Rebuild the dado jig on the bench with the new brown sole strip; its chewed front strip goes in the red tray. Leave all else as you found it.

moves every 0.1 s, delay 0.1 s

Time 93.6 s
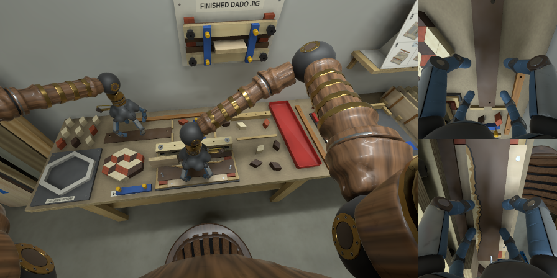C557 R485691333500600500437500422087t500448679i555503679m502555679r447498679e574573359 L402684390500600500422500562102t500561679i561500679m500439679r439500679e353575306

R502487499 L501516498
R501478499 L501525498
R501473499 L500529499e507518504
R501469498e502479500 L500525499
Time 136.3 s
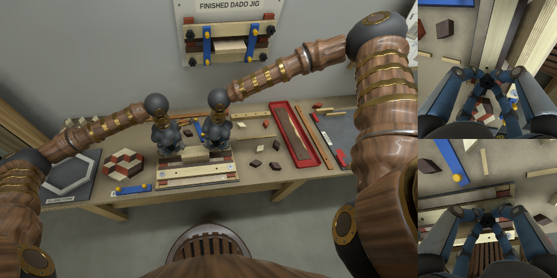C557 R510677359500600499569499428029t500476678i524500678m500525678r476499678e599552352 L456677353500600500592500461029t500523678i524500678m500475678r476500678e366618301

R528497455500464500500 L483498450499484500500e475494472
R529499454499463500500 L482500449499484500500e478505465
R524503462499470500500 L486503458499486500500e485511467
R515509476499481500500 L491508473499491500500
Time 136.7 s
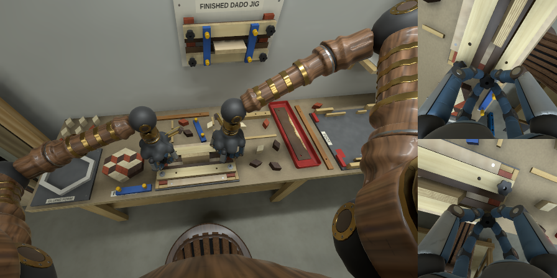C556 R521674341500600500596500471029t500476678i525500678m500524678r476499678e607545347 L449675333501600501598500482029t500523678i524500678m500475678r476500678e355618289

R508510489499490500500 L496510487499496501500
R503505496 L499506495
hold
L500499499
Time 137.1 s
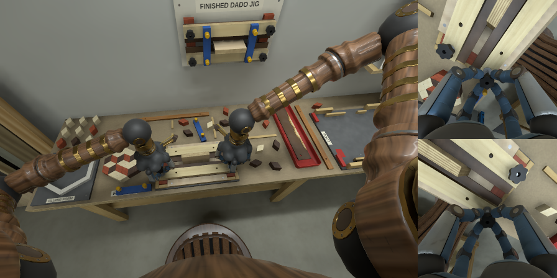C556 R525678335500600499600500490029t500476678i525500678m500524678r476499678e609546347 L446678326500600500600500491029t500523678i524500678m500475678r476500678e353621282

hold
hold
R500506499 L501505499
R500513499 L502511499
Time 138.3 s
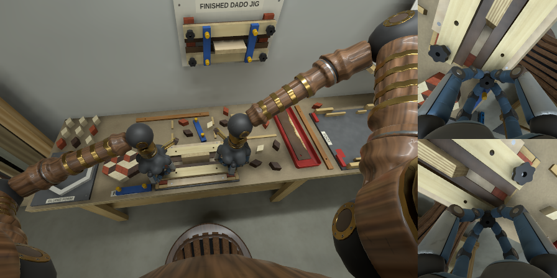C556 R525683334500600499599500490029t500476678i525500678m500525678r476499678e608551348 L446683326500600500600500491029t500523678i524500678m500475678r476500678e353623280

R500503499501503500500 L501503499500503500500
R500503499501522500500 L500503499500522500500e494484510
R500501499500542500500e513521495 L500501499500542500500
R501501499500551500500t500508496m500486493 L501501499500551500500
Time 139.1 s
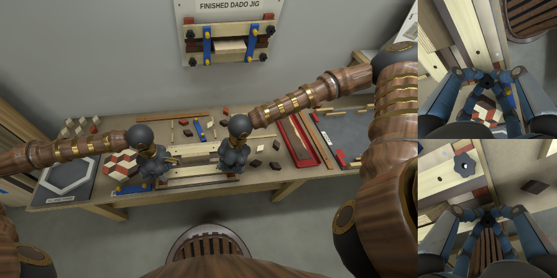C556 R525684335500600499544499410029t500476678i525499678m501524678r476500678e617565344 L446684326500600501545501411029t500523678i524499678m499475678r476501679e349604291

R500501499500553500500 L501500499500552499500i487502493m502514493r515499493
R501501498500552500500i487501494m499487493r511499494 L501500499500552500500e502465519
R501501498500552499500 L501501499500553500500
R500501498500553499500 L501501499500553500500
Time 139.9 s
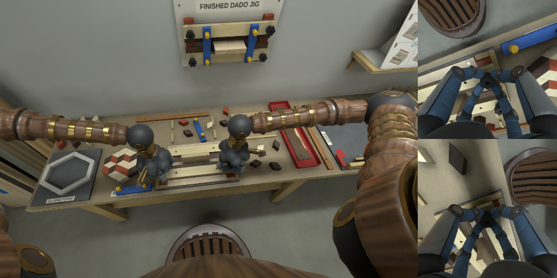C556 R525684335500600499410499457028t500476678i525499678m500524678r476499677e627593332 L446684326500600500410500457029t500524678i524500678m500476678r476501679e352574306

R500500498500553499500 L501500499500552500500
R500501498500552500500 L501501499500552499500i487500494m501512494e514473514
R500501498500552500500 L501500499500552499500
R500500498500553499500 L501500499500552500500
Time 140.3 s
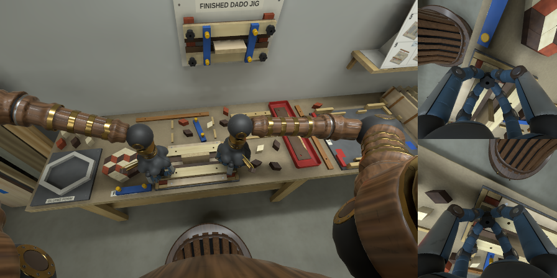C556 R525684335500600499406500534029t500476678i524500678m500524678r476499677e629608324 L446684326500600500406500534029t500524678i524501678m500476678r476501678e357561312

R499500498500553499500e494535480 L501501499500552500500e520473515
R500501498500552500500 L501500499500552500500
R500501498501552500500 L501500498500552500500
R500500498500552499500 L501501498500552500500
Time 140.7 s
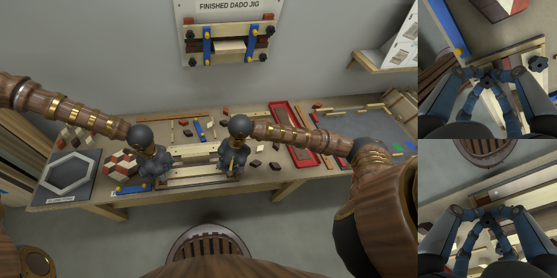C556 R525684335500600499459501591029t500476678i524500678m500524678r476499677e627624314 L446684326500600500458500591029t500524678i525501678m501476678r477500678e365549318

R499500499500552499500 L501501499500552500500e524476513
R499501499500553499500 L501500499500552500500
R500501498501553500500t500509496m501488495r512500495e479535473 L501500499500552500500
R500500498501552499500 L500501499500552500500t500491496i486500493m499513494r513501494
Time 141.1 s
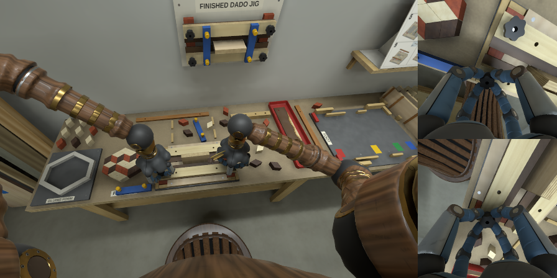C556 R525684335500600499536501593029t500476678i524500678m500524677r476499677e620641302 L446684326500600501535499594029t500524678i525501678m501476678r477500678e374538323

R500501499500551499500e481524481 L500501499500551500500
R499501499500550499500e491510493 L501500499500549500500
R500501499500539499500m501487493e498502499 L501501499500538500500
R500501499500520500500 L501501499500519500500
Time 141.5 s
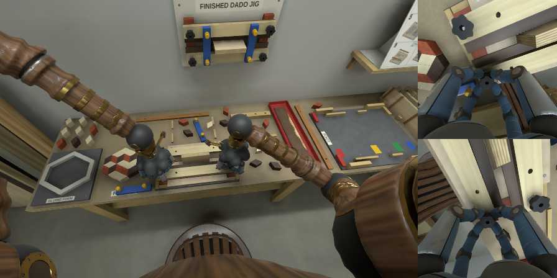C556 R525684335500600499590500544029t500476678i524500678m500525678r476500678e613651294 L446684326500600501589499545029t500524678i525500678m500475678r476500679e386528328

hold
hold
R500499499 L500499499500500500500
hold
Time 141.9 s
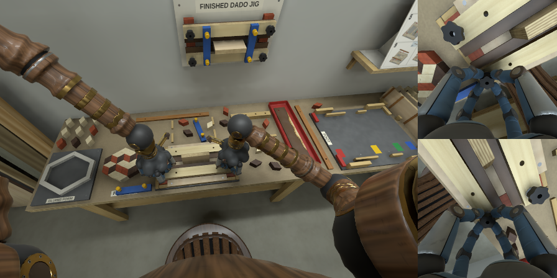C556 R525684335500600499594500534029t500476678i524500678m500525678r476500678e613651294 L446684326500600500594499535029t500523678i525500678m500475678r476500679e389526328

L500500499
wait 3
Li486501493r514500492
hold
hold
R500500499t500505497i494500497m500493497r506500497e503496505 Lt500495498i493501497m500507497r507500497e497504500
R500501499500499500500t500501500i499500500m500499500r501500500e506492508 L501501499500499500500t500501500i500500501m500501500r500500501e493508499
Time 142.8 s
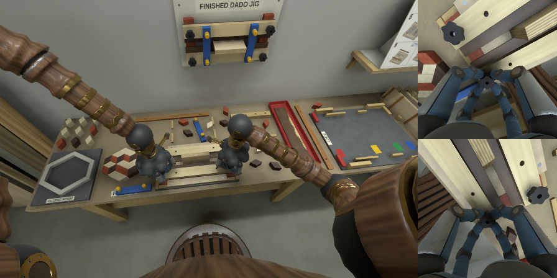C556 R525684335500600499594501535029t500476678i524500678m500525678r476499678e613651293 L446684326500600500593500536029t500524678i524500678m500475678r476500678e389526328

Rt500499500i501500500m500501500r499500500e507490509 Li501500500m500499500r499500500e491509499
Rt500498500i502500500m500502500r498500500e507490509 L501501499500499500500t500502500i502500500m500498500r499500500e490510498
R500501499500499500500t500498500i502500500m500502500r498500500e507490510 L500501499500499500500t500502499i502500499m500498499r498500499e490511498
R500501499500497500500t500497500i503500500m500503500r497500500e508487512 L500501499500497500500t500503500i503500500m500498500r497500500e487512496
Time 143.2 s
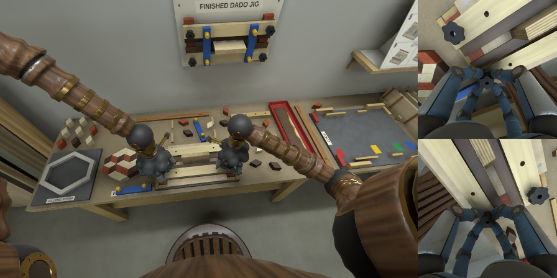C556 R525684335500600499594500535032t500474678i526500678m500526678r474499678e616647297 L446684326500600500593500537032t500525678i526500679m500473679r475500679e385529327

R500500499500488500500t500495500i505500500m500505500r495500500e513477519 L500500499500487500500t500506500i506500500m500494500r493500500e480518494
R499499499500477501500t500495500 L500499498500477500500i505500500
R499498499500472501500r496501501 L500499498500473500500i503500500m500497500r496500500
R500499498500468501500i502500501e511476518 L500500498500468500500
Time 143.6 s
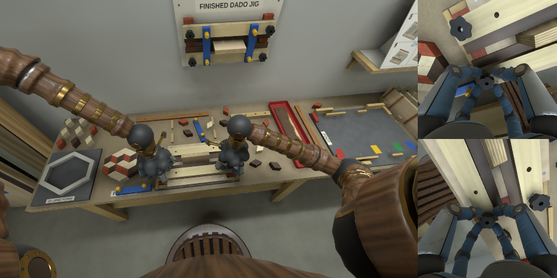C557 R525685335500600499585500552041t500470678i530500678m500531678r470499678e621639304 L446684326500600500584500554042t500531678i531500678m500469678r469500679e377536325

R501499499500459500500m500501501 L500500499500459500500
R500499499500452500500 L500499499501452500500
R500499499500449501500e510462525 L500500499501449500500
R500499499500448501500 L500500499500448500500
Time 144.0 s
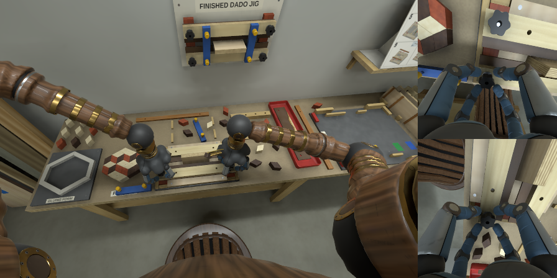C556 R525684334501600499540500592044t500468678i533500679m500532679r468500679e625626313 L446684326500600500539500592044t500532678i532500678m500468678r468500679e369544321

R500499499499448501500 L500499499500448500500
R500499499499449501500e502464521 L500499498500449500500e484526488
R501499500500453501500e501470516 L500500498500453500500
R500499500500457500500e499480512 L500500499501456500500
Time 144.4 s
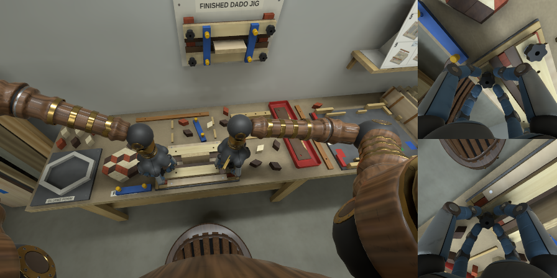C557 R525684334500600499463501593045t500468678i533500679m500533679r468500679e628610323 L446684326500600500462500592044t500532678i532500678m500468678r468500679e360556315

R500499499500457500500 L500500499501456500500
R500499498500453501500 L501499499500453500500
R500499499499449501500 L500500499500450500500e489528487
R500499499500448500500 L500500499500448500500
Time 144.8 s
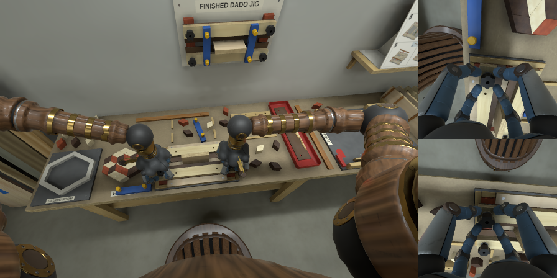C556 R525684334500600500412500548045t500468678i533500679m500533679r468500679e628599329 L446684326500600500411500546044t500532678i532500678m500468678r468500679e354567309

R500498499500448500500 L500499499500448500500
R500499499500448500500e491467516 L500499499500448500500e495530487
R500499500500449501500 L501500499500449500500
R501499499499449501500 L501500499500449500500
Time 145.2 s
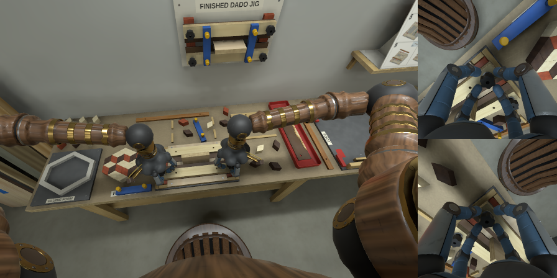C556 R525684334500600500404500471045t500468678i533500679m500533679r468500679e625585336 L446684326500600500405500469044t500532678i532500678m500468678r468500679e350580303

R501499499500448500500e488468513 L501499499500448500500e497533484
R500499499500448500500 L500499499500448500500
R500498499500449500500 L500500499500449500500
R500499499500453501500 L500500498500452501500e501531485
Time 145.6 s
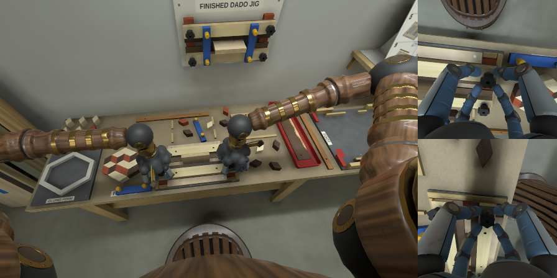C556 R525684334500600499454500411045t500468678i533500679m500533679r468500679e619571342 L446683326501600500455500411044t500532678i532500678m500468678r468500679e348595295

R500499499500456501500 L500499499500456501500
R501499499500456500500 L501499499501457500500e503518491
R501499499500453500500 L501500499501453500500
R500499499500450501500e481472508 L500500499500450500500e507530485
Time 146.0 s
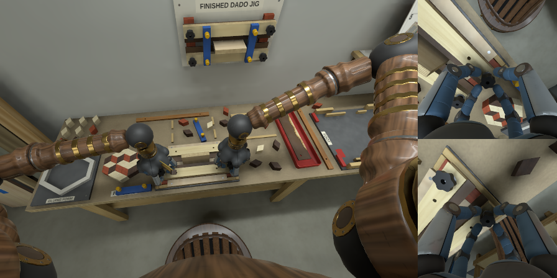C556 R525684334500600500522499403045t500468678i533500679m500533679r468500679e614560346 L446683326501600500524500403044t500532678i532500678m500468678r468500679e349607289

R500499499500449501500 L500499499500448500500
R500498499500449500500 L500499499500448501500e512535483
R501499499500448500500 L501500498500449500500
R501499499499452500500 L501500499500452500500e516533483
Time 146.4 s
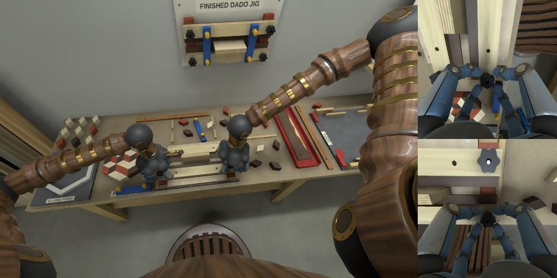C556 R525683334500600500584500446045t500468678i533500679m500533679r468500679e605548349 L446683326500600500585500448044t500532678i532500678m500468678r468500679e353621281

R501499499499470500500 L501499499500470501500
hold
hold
hold
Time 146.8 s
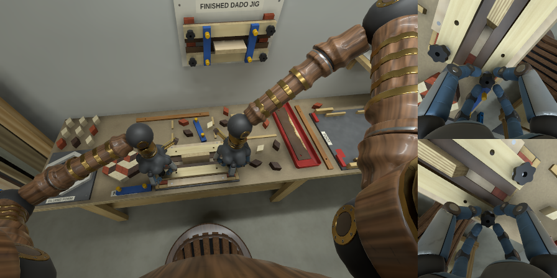C556 R525683335500600499600500490045t500468678i533500679m500533679r468500679e600542350 L446683326500600500600500492044t500532678i532500678m500468678r468500679e357631276

R500500499 L500500499500500500500
Rt500502501i497500500m500497500r503500500 Lt500498500i499500500m500502500r503500500
Rt500507501i491500500m500491500r509500500 Lt500493500i493500500m500507500r508500500
Rt500511500i487500500m500487500r513500500 L501499499501501500500t500489500i489500500m500511500r512500500
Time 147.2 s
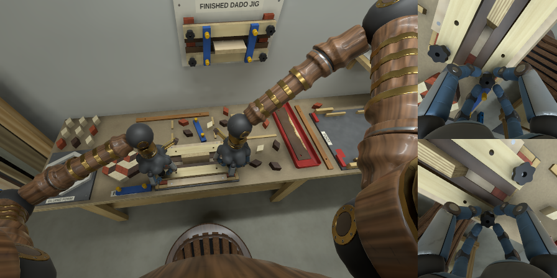C556 R525684335500600499599500489044t500468679i532500679m500532679r468500679e599542350 L446683326500600500600500491044t500531678i532500678m500468678r468500679e357631275

Rt500502499i497500499m500497499r503500499 Lt500489501i489500501m500511501r511500500
R500499499500505500500t500504497i493500496m500493496r506500496 L500499499500504500500t500500499i498500499m500502499r503500499
R500500499500522500500t500507496i488500493m500488493r511500493 L500500499500522500500t500498496i494500495m500507494r508500494
R500500499501541500500t500510495i485500492m500485492r515500492 L501501499500541500500t500493494i489500492m500513491r513500491e487470518
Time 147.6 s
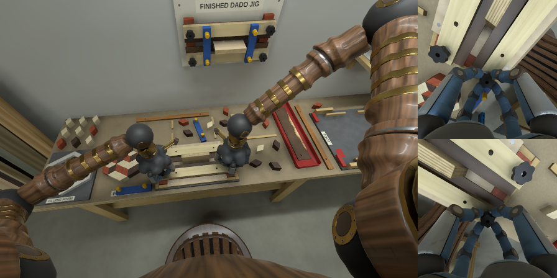C556 R525683335500600499599499486032t500475678i526500679m500526679r475500679e600542350 L446683326500600500599500489030t500524680i525500680m500474681r475500681e356630276

R501499499501550500500t500508496r514499493 L501499499500550500500t500493496i489501494m501512494r512499493
R501499499500551500500i486501493 L501498499500552500500t500493496i489501494m501512494r513499493
R501499499500552500500 L501498499500552500500t500493497e490462522
R500499498500552499500m499486493 L501498499500552500500r513498494
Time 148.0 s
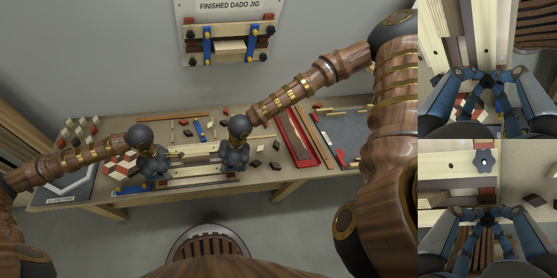C557 R525684334500600499568499426029t500476678i525499678m500525678r476501678e609552347 L446684326500600500569500427029t500524677i524499678m499475678r476501678e351616284

R500499498500552499500e514524494 L500498499500551500500
R500499498500552499500 L501498499499551499500
R500499498501552500500 L501498499499552500500e498465520
R500499498501552500500 L501499499500552500500
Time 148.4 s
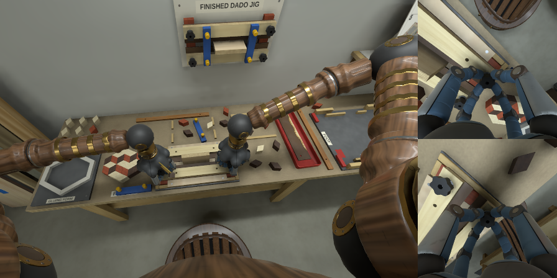C557 R525684334500600499495499400029t500476678i525499678m500525678r476500678e616564344 L446684326500600500497500400029t500524677i524499677m499475678r476501678e349600292

R500499498500551500500 L501498499500552500500e502465519
R500499499500551499500 L501498499500552499500
R500499499500552499500e508529490 L501499499500552499500
R500499498500552500500 L501499499500552500500
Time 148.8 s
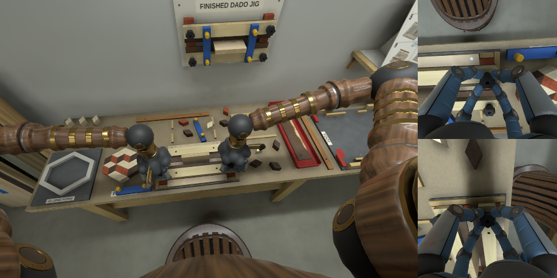C557 R525684334500600499425500433029t500476678i525499678m500524678r476500678e623577339 L446684326500600500426500432029t500524678i524500677m499475678r476501678e349585300

R500499498500552500500 L501498499500552500500e510468518
R500499498500552500500 L501498499500552500500
R499499498500552500500e505531486 L501498499500552500500e511469516
R499499498500552499500 L501498499500551500500
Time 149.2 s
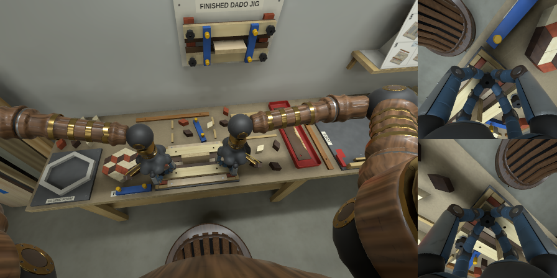C557 R525684334500600499400500507029t500476678i525499678m500524678r476500678e627591332 L446684326500600500400500505029t500524678i524500677m500476677r476501678e353571307

R499499499500552499500 L501499499500551500500
R499499499500551500500 L501498499500552500500e515469515
R500499498501551500500 L501498498499552500500
R500499498501552500500e498534481 L501499498499552500500
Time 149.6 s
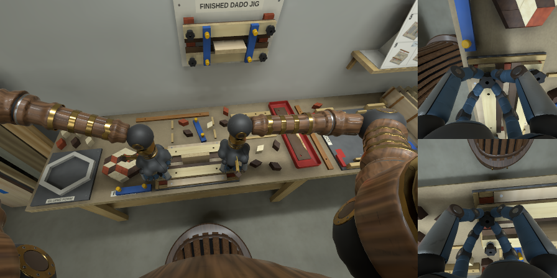C557 R525684334500600499435501576029t500476678i524499678m500524678r476500678e629606325 L446684326500600501433499575029t500524678i525500677m500476677r476501678e359558314

R499499499500552500500 L500499499500552500500
R499499499500552499500 L500499499500552500500
R499499499500552499500e491535479 L500499499500552500500e521473512
R499499498500552500500 L500498499500552500500
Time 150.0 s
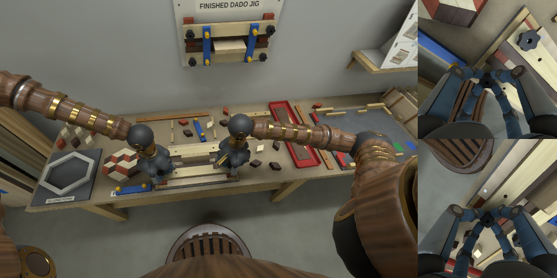C557 R525684334500600499508501600029t500476678i524499678m500524678r476500678e627622316 L446684326500600500507500600029t500524678i525500677m500476677r477500678e366547319

R499499499501552500500 L500498499500552500500
R500499499501551499500e484536476 L500499499500552500500i488502495r512498494
R499499499501551499500 L500499499500551500500
R499499498500538499500e484526483 L500498499500538500500
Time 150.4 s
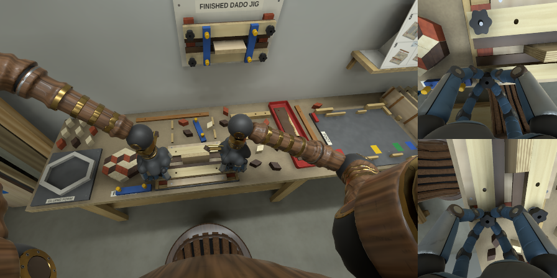C556 R525684335500600499577501564029t500476678i524499678m500524678r476500678e622638304 L446684326500600501576500565029t500524678i525500678m500475678r477500678e376536324

R500499498500517499500 L500498499500517500500
R500499499
R499499499501500500500
Lt500494497i490501495m500509496r510499495
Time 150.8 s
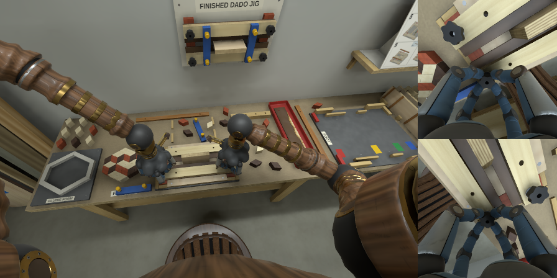C557 R525684334500600499594500534029t500476678i524499678m500524678r476500678e618645299 L446684326500600500594500535029t500524678i525500678m501475678r476500678e381532326

Lt500496498i493501496m500507497r507499496
hold
Rt500506498i490501496m500491496r509501496 Lt500497498i495501497m500505497r505499497
R500499499500499500500t500502499i497500499m500497499r503500499e502494506 Lt500499499i498500499m500502499r502500499
Rt500499500i501500500m500501500r499500500e505489510 L500499499500499500500t500501500i500500501m500499500r499500500e495505498
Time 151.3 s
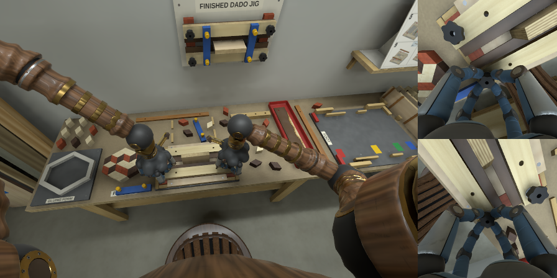C557 R525684334500600499594500534029t500476678i524500678m500524678r476500678e618645299 L446684326500600500593500536030t500524678i525500678m501475678r476500678e381532326

Rt500498500i501500500r499500500e506488510 Lt500501500i501500500m500499500e490509497
R500499499500494500500t500498499i502500499m500502499r498500499e507486511 L500499499500494500500t500502500i502500500m500498500r498500500e488511496
R500499499500475500500t500498499i502500499m500502499r498500499 L500499498500475500500t500503500i503500500m500498500r498500500
R500499499500456501500t500496500i505500500m500505500r495500500e513467525 L500499499500456500500t500504500i504500500m500496500r496500500
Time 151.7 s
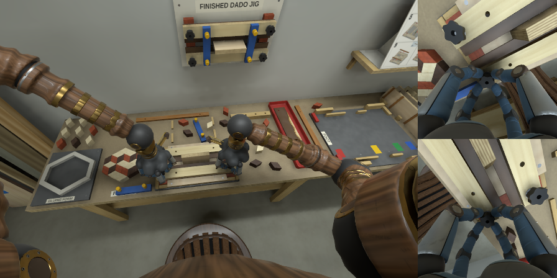C556 R525684335500600499592500538033t500474678i526500679m500526678r474500678e621640303 L446684326500600500592500540033t500526678i527500678m501473678r474500678e377535325

R500499499500449501500t500496501r495500501 L500500499500449500500r497500500
R500499499500448501500t500496501i504500501m500504501r496500501e511461527 L500500499500448500500t500502500m500498500r496500500
R500499499499448500500 L500500498500448500500t500502500
R500499499499448500500 L500500498500448500500t500502501i501500500m499499500
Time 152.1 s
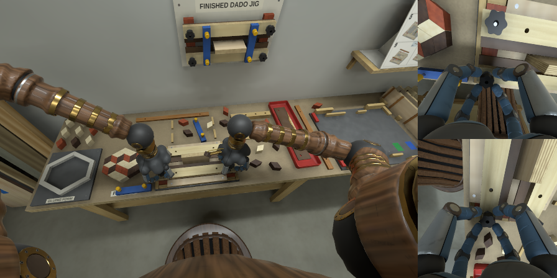C556 R525684334500600500544500590042t500470678i531500679m500531678r469500679e626624314 L446683326500600500542500591041t500529678i530500678m501469678r471500678e367545320

R500499499499448501500r499500500e504463521 L500500499501449500500t500502501r498500500
R500499499500449501500 L500499499501449500500i501500501
R500499499500452501500e501477513 L500499498500452500500e487525489
R500499499500456501500 L500500499500456500500
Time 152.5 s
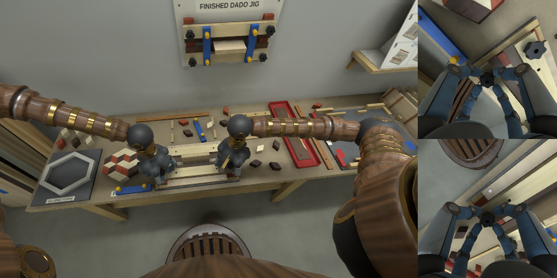C557 R525684334501600499467501594044t500468678i532500679m500532679r468500679e628608324 L446684326500600500466500594044t500532679i531500678m500468678r468500678e359558314

R501499499499457501500 L501500499500456500500
R501499499499453500500 L500500499500453500500
R500500500500450500500 L500500499500450500500e492528488
R499500499500449501500e493466517 L500500499500449500500
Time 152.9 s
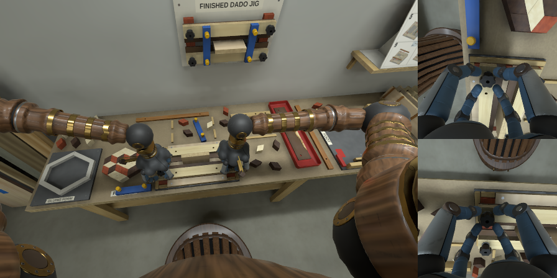C556 R525684334500600499414501551044t500468678i532500679m500532679r468500679e628597330 L446683326500600500413500550044t500532679i532500679m500468678r468500678e353569308

R500499499500448501500 L500499499500449500500
R501499499500448500500 L500500499500448500500
R500499499500449500500 L501500499500448501500
R500499499500449501500e489469513 L501500499500448501500e497532486
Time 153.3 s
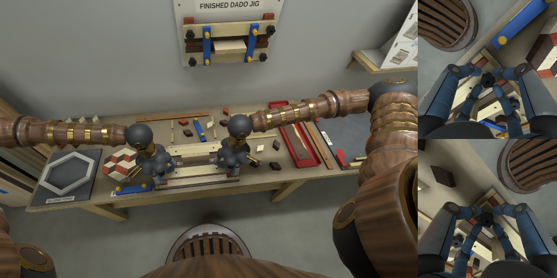C557 R525684334500600499403500475044t500468678i532500679m500532679r468500679e624583337 L446684326501600500404501473044t500532679i532500679m500468678r468500678e349582301

R501499499500448501500 L500500499501448500500
R500499499500448500500 L500499499501449500500e499532483
R500499499500448500500 L500499498500449500500
R500499499499451501500 L501500499500451500500
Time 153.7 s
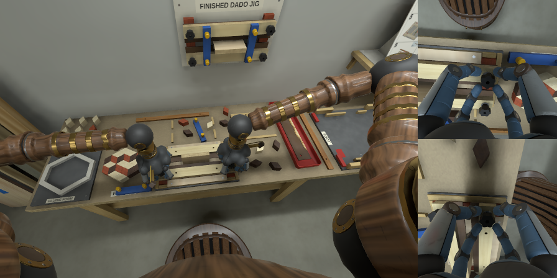C556 R525684334500600500450500413044t500468678i532500679m500532679r468500679e619570342 L446684326500600500451500413044t500532679i532500679m500468678r468500678e348597294

R501499499499456501500 L501500499500455500500e504521491
R501499500500457500500 L501499499500457501500e503515494
R501499499500454500500 L500499499500454501500
R500499499500450501500e481473508 L500500499500450500500e508534482
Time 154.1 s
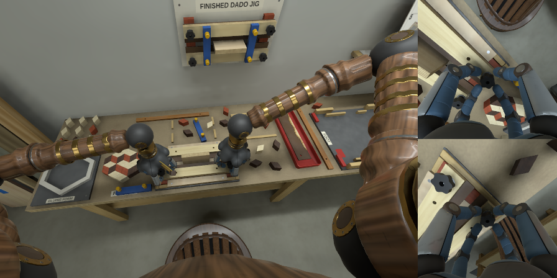C556 R525684335500600499519499402044t500468678i532500679m500532679r468500679e613559346 L446684326500600500520500402044t500532679i532500679m500468678r468500678e349608288

R500499498500448501500 L500500499501449500500
R500499499500448500500 L500500499501449500500e513536481
R500499499500449500500 L501500498500448500500
R501499500500450501500 L501500498500450501500e518536482
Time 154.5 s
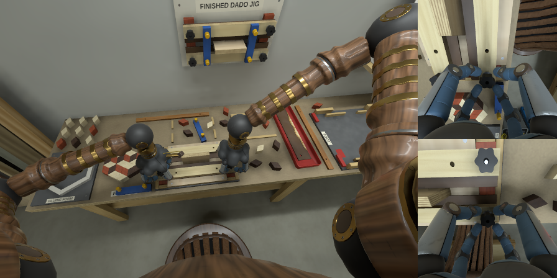C556 R525684334500600499582499443044t500468678i532500679m500532679r468500679e604547349 L446684326501600500583500444044t500532679i532500679m500468678r468500678e353624279

R501500499500466501500 L501499499500466501500
R501500499500487500500 L501499499500487501500
hold
hold
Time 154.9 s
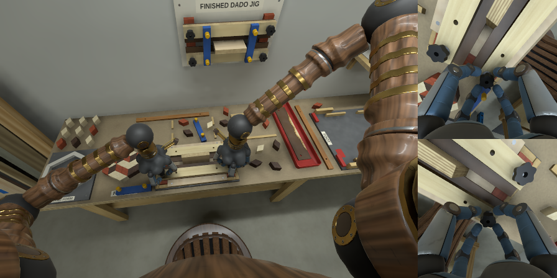C556 R525684334500600499600500490044t500468678i532500679m500532679r468500679e598541351 L446684326500600500600500492044t500532679i532500679m500468678r468500678e359634273

Ri498500500m500499500r501500500 Lt500499500i497500499r501500500
R500499499500501500500t500506500i493500500m500493500r507500500 Lt500493500i492500499m500506500r506500500
Rt500511501i488500500m500488500r512500500 L500499499500501500500t500489500i487500499m500511500r511500500
R501500499500505500500t500511501i489500500m500488500r512500500 L500499499500505500500t500489500i489500500m500511500r511500500
